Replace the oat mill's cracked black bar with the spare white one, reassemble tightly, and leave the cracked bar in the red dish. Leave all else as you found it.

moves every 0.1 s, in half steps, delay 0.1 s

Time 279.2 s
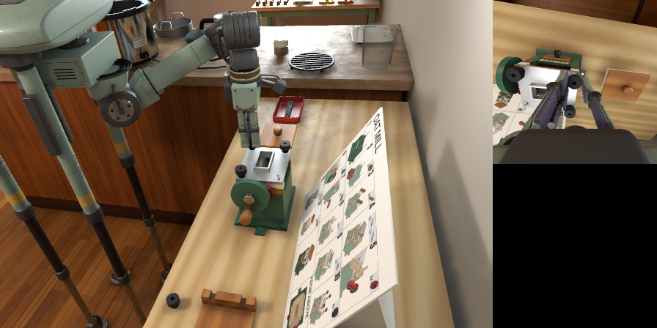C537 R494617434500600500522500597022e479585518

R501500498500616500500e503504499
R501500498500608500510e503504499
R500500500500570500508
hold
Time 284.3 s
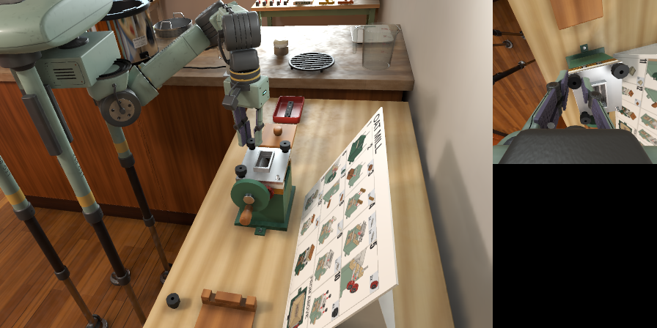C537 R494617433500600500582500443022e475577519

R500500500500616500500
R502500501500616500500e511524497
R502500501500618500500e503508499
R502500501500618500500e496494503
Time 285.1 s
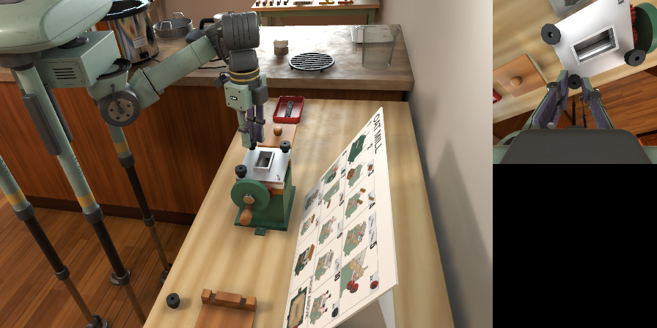C537 R494618433500600500423500436022e480585518

R503500499500618500500e502506501
R503500499500616500500e500498500
R503500499500618500500e503504499
R503500499500616500500e499498502
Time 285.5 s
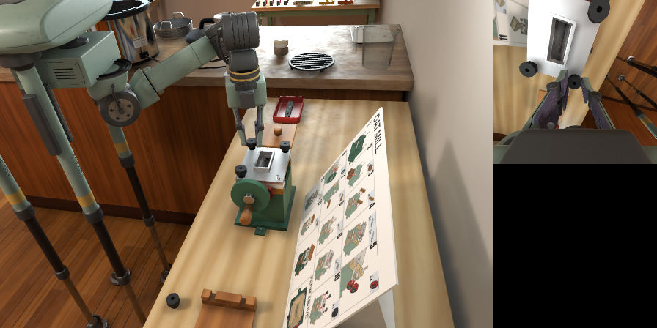C537 R494618433500600500400500506022e480585518

R503500499500618500500e497496501
R503500499500618500500e497496501
R503500499500616500500e500500500
R501500498500614500500e501500498
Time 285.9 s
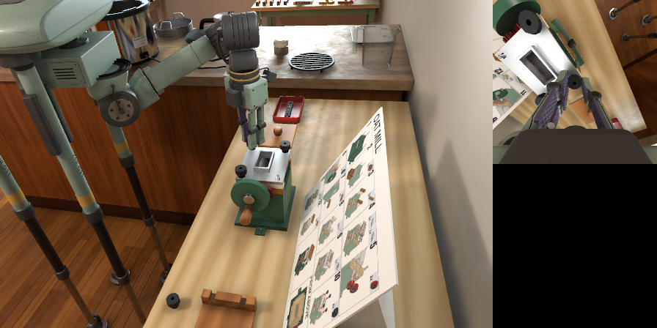C537 R494618434500600500441500581022e479585518

R501500498500618500500e498494499
R501500498500618500500e501500498
R501500498500614500500e499498497
R501500498500616500500e502504496
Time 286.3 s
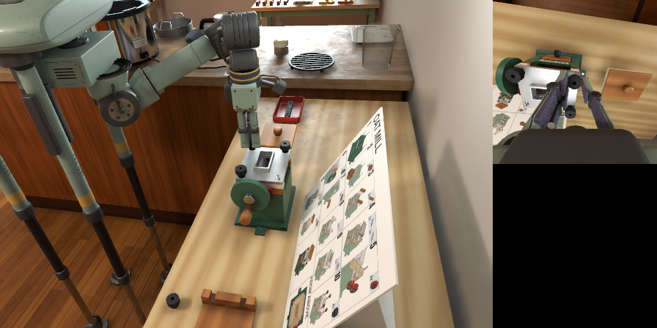C537 R494618434500600500533500594022e480585518

R501502498500618500500e510522494
R500502500500608500510e504506497
R500500500500570500508e496490503
R498500499500524500500
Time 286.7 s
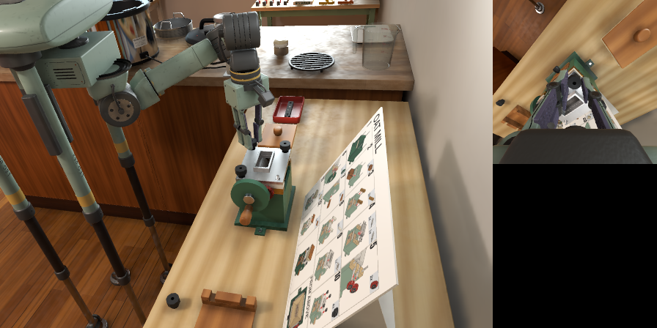C537 R494618433500600500591500541026e480586518

hold
R500502500500500500500
hold
hold
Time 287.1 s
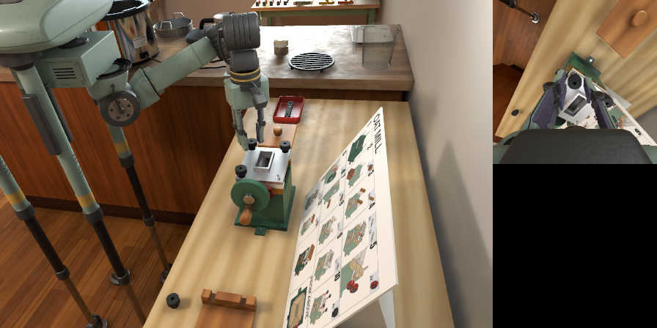C537 R494618433500600500593500537031e480586518

hold
R500500500500452500500e491480504
R500500500500404500500e482464508
R500498500500386500500e477456508
R500498500500384500500
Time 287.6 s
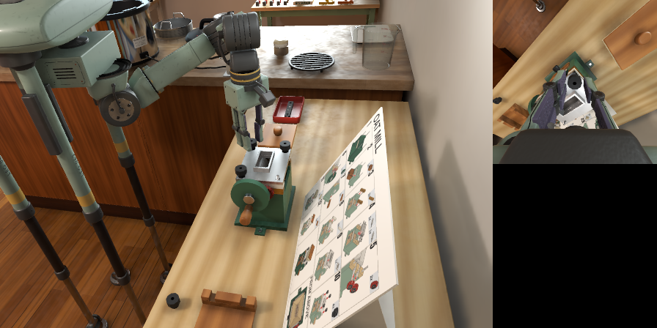C537 R494618433500600500568500573031e477580519

R500500500500382500500e489480503
R500500500500382500500e495492502
R500500500500384500500e497496501
R500500500500382500500e500500500
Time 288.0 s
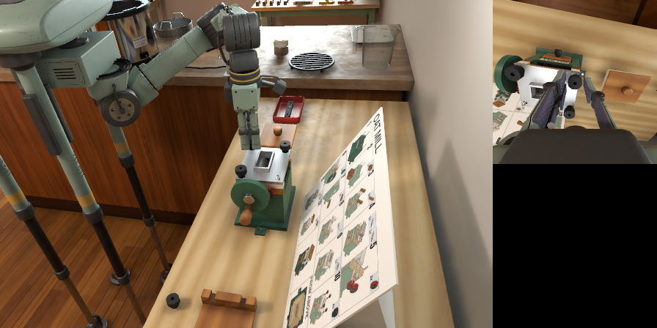C537 R494618433500600500487500599031e475577519

R500500500500382500500e497496501
R500500500500384500500e502502501
R500500500500382500500
R500500500500386500500e500500500
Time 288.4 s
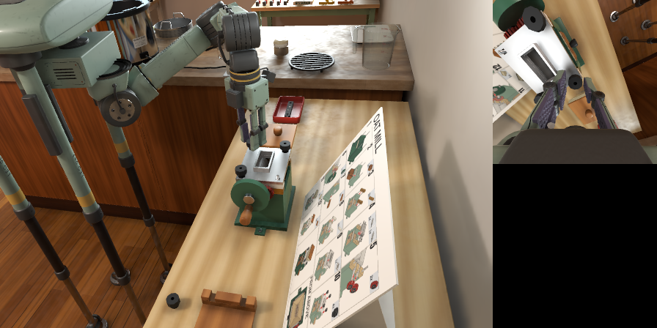C537 R494618433500600500416500554031e475576519

R500500500500382500500e502504501
R500500500500382500500e501502498
R500500500500380500500e503506499
R500500500500384500500e502504501
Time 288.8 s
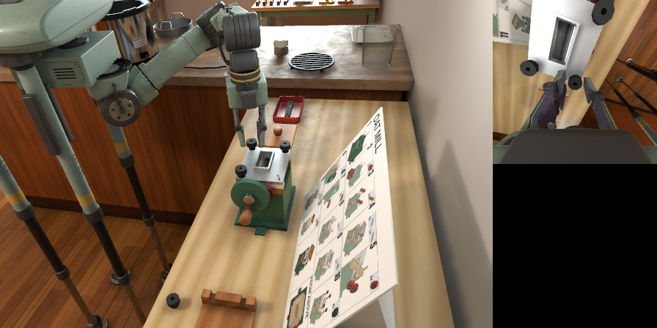C537 R494618433500600500405500470031e475577519

R500500500500384500500e500500500
R500500500500386500500e500500500
R500500500500384500500e497496501
R500500500500384500500e502502501
